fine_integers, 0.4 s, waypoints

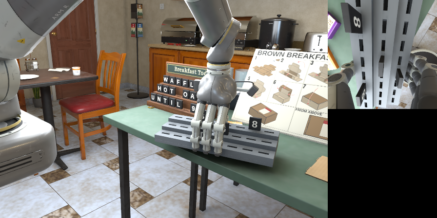R 552 -224 55, 8 2 -100, -97 -24 -8, 130, tips 0 -78 176, 30 76 178, 0 76 179, -30 76 178. Base. Camera -73 -571 340, 72 63 -29, 66 -75 1
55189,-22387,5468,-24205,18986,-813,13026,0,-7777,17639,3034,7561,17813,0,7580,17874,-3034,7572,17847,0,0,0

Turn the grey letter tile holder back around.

54286,-22325,5831,-26605,15169,-684,11522,0,-5044,17903,3034,5684,18015,0,6000,18076,-3034,5903,18053,3,-5,0
